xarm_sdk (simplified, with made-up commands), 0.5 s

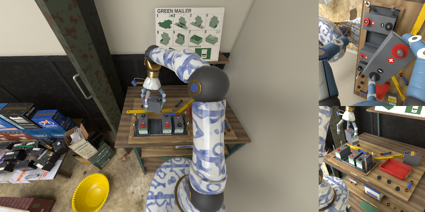R 465 180 1085, -31 11 -95, 89 -32 -33, 116, tips 0 -58 147, 61 35 146, -60 35 146. Base. Camera 20 149 1549, 67 -3 -74, -4 -100 0
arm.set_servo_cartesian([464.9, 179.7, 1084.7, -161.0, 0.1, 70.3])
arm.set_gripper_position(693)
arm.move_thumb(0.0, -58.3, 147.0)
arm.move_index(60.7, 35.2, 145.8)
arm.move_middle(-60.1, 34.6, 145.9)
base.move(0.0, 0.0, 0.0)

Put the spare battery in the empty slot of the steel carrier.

arm.set_servo_cartesian([434.9, 192.6, 1063.0, -162.5, -0.3, 33.5])
arm.set_gripper_position(600)
arm.move_thumb(0.0, -58.4, 147.0)
arm.move_index(5.3, 23.2, 137.7)
arm.move_middle(-4.9, 23.8, 137.8)
base.move(-0.1, 0.1, 0.0)
